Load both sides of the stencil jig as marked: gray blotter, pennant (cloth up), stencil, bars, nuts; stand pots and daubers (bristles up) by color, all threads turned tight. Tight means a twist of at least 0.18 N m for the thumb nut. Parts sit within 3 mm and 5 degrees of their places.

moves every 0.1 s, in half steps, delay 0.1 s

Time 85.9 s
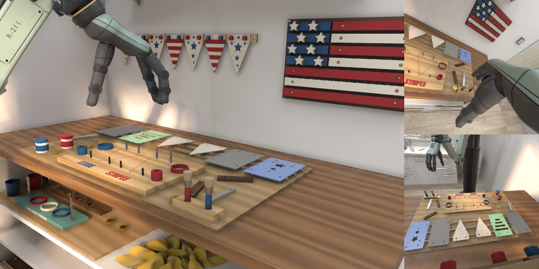C516 R464538438500600500589500545115t519487648i527625649m505626650r484626645e382543409

hold
B503500500
B512500500
B523500500
B534500500
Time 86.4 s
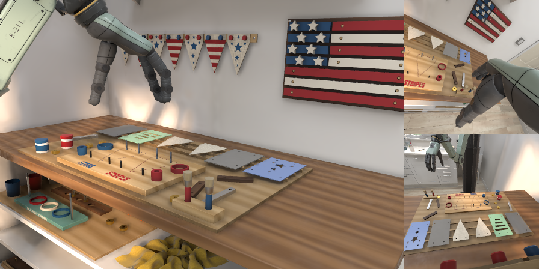C516 R468537440501600500589499545115t519487648i527625649m505626650r484626645e386543411

B543500500
B550500500
B554500500
B556500500
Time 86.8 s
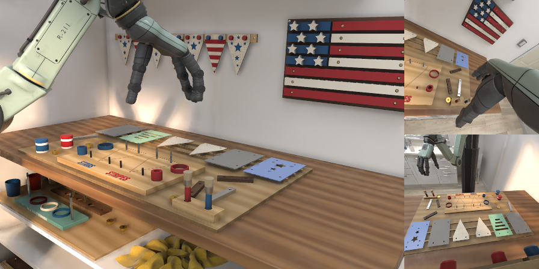C516 R487538450500600500589500545115t519487648i527625649m505626650r484626645e405543420

B555500500
B552500500
B546500500
B538500500
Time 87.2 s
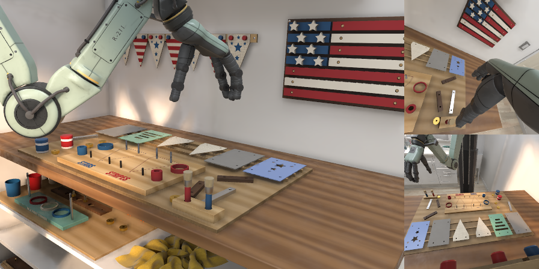C516 R508538461500600500589500545115t519487648i527625649m505626650r484626645e426543431

B527500500
B516500500
hold
hold
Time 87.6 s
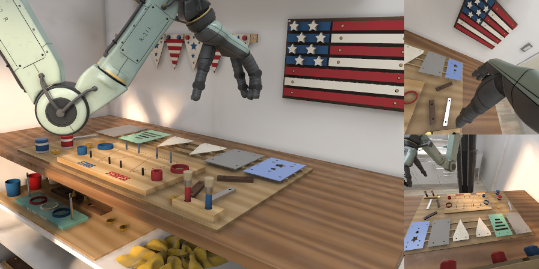C516 R515538464500600500589500545115t519487648i527625649m505626650r484626645e433543435

hold
hold
hold
hold
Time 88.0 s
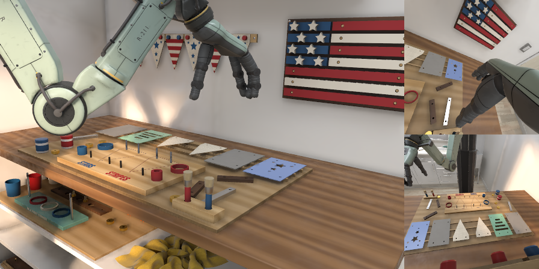C516 R515538464500600500589500545115t519487648i527625649m505626650r484626645e433543434

hold
hold
hold
Ri501500500r500496501
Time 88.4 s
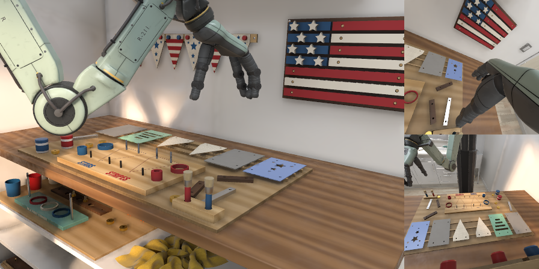C516 R515538464500600500589500545115t519487648i527625649m505626650r484626645e433543434

Ri502500500m501500500r500473498
Ri503500500m502500500r501433476
Rm503500500r502432446
Rr503460441
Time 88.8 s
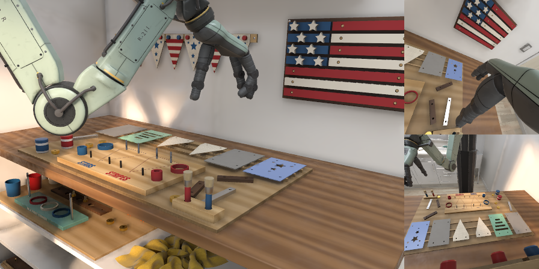C516 R515538464500600500589500545115t519487647i530625649m507626650r485558618e433543434

Rr502490462
Rr501501488
Rr500500496
R503506506500504500500
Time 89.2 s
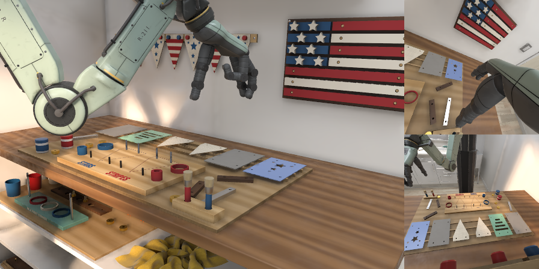C516 R515538464500600500589500545115t519487647i530625649m508626650r487549581e433543434

R515522525503516500500
R525538546506526500500
R531550560507534498500
R534558569507540496500
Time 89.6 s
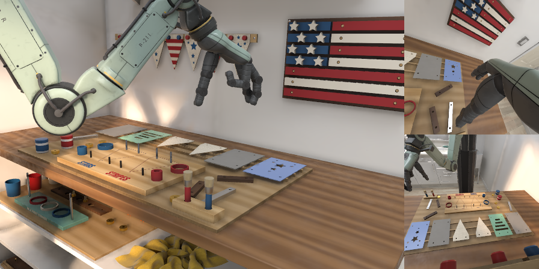C516 R520545473500600503596499529115t519487647i530625649m508626650r486548580e430544438

R535560570508542494500
R535560570508542494500
R535560570507540493500
R537558571507540493500
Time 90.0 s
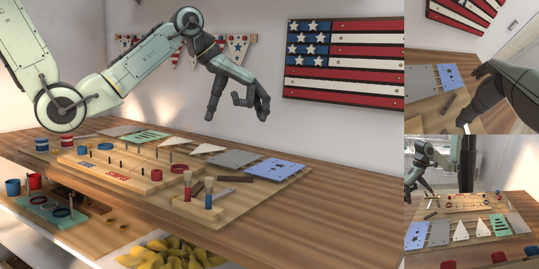C516 R527558488505600508600495497115t519487647i530625649m508626650r486548580e427544445

R537560571507542493500
R535558570507542493500
R532556567506538491500
R531550563506536491500
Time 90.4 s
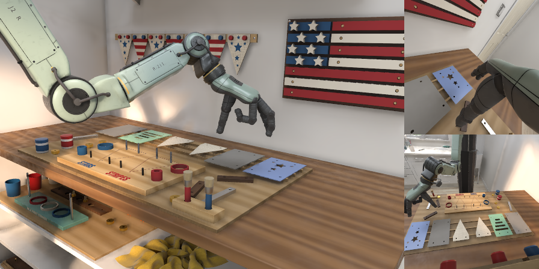C516 R535571503512599510594492467115t519487647i530625649m508626650r486548580e431540455

R528544555504532493500
R525540549504528493500
R522538546504526493500
R519532541503524494500
